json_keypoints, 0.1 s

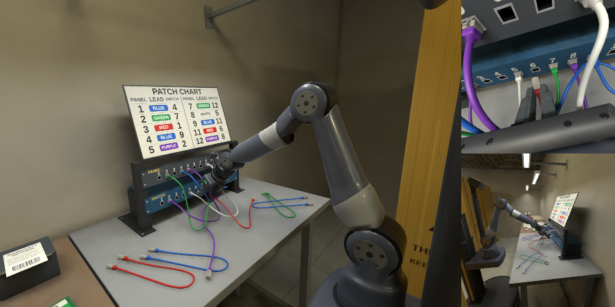R 660 21 941, 71 5 -70, 6 -100 -1, 10. Base. Camera -25 585 1298, 66 -71 -22, -74 -68 -3
{"arm": {"points": [575.1, 15.1, 1025.0, 659.6, 36.0, 941.0, 661.3, 5.7, 940.7]}, "base": [0.0, 0.0, 0.000]}

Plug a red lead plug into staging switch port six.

{"arm": {"points": [575.2, 15.1, 1025.2, 660.0, 30.8, 941.1, 661.2, 10.8, 940.9]}, "base": [0.3, -0.1, 0.000]}
